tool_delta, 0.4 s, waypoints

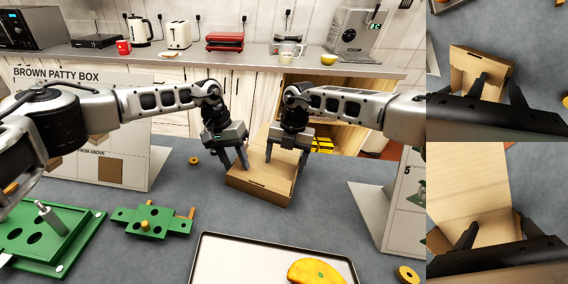R 213 408 430, 1 100 -9, 88 -5 -46, 84. L 64 373 385, 39 90 -20, -80 44 42, 45. Base. Camera 425, 0 61 79, 100 0 0

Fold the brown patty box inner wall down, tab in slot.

R498499508498499499501 L498500505500500500499 B500500500
